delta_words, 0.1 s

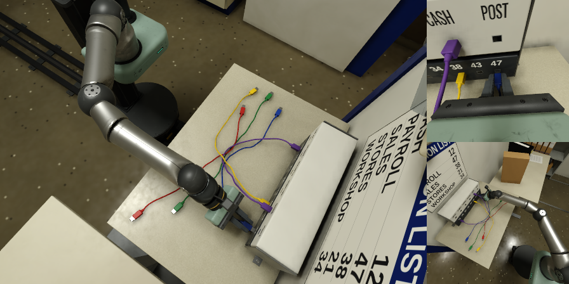R 119 735 47, 69 55 -47, -56 0 -83, 15. Base. Camera 1569, 3 92 39, 100 -3 0

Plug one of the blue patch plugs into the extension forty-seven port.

R right 4 near 2 tipaway 0 close 15 B500500500
